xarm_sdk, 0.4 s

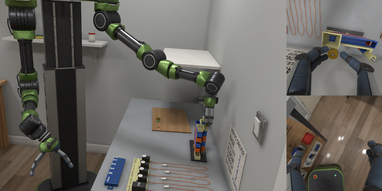R 488 -168 810, 50 0 -87, 0 -100 0, 126, tips 0 -88 137, 12 87 139, -12 87 139. L 621 586 1003, 7 -4 -100, -87 49 -8, 30, tips 0 24 145, 12 -23 146, -12 -23 146. Base. Camera 1577 -265 1556, -84 42 -33, 43 90 5
right.set_servo_cartesian([488.1, -168.3, 809.8, 179.7, -30.0, 0.2])
right.set_gripper_position(850)
right.move_thumb(0.0, -88.1, 137.5)
right.move_index(11.5, 86.5, 138.7)
right.move_middle(-11.5, 87.1, 138.6)
left.set_servo_cartesian([621.2, 586.0, 1003.0, -175.5, 0.0, -119.7])
left.set_gripper_position(199)
left.move_thumb(0.0, 23.9, 144.8)
left.move_index(11.5, -22.7, 146.4)
left.move_middle(-11.5, -22.8, 146.4)
base.move(0.0, 0.0, 0.0)

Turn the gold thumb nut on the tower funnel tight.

right.set_servo_cartesian([488.4, -168.2, 809.7, 179.7, -29.9, 0.2])
right.move_thumb(0.0, -88.5, 137.2)
right.move_index(11.5, 86.7, 139.0)
right.move_middle(-11.5, 87.6, 137.9)
left.set_servo_cartesian([621.9, 586.6, 1002.6, -175.2, 0.2, -131.6])
left.set_gripper_position(41)
left.move_thumb(0.0, 15.7, 142.6)
left.move_index(11.5, -14.6, 144.4)
left.move_middle(-11.5, -14.7, 144.4)
base.move(0.0, -0.1, 0.0)
